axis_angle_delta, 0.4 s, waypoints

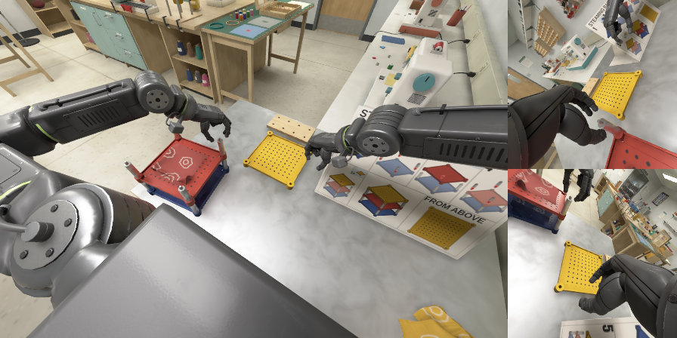R 465 62 167, -3 -2 -100, 46 88 -3, 18, tips 13 18 104, 13 61 105, 5 37 62, -8 34 55, -19 34 49. L 394 341 183, 8 -5 -100, -86 50 -9, 32, tips 13 -17 105, 20 -62 105, 5 -62 105, -8 -34 55, -18 -33 50. Base. Head 32 54. Camera 115 41 561, 50 31 -81, 53 -85 0

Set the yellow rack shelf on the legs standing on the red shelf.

right position: 0.0 0.0 0.0; gripper: 1.8; thumb: 0.0 0.0 0.0; index: 0.0 0.0 0.0; middle: 0.0 0.0 0.0; little: 0.0 0.0 0.0
left position: 0.0 0.0 2.1; gripper: 3.2; thumb: 0.0 0.0 0.0; ring: 0.0 0.0 0.0; little: 0.1 0.0 -0.1
base: 0.0 0.0 0.0
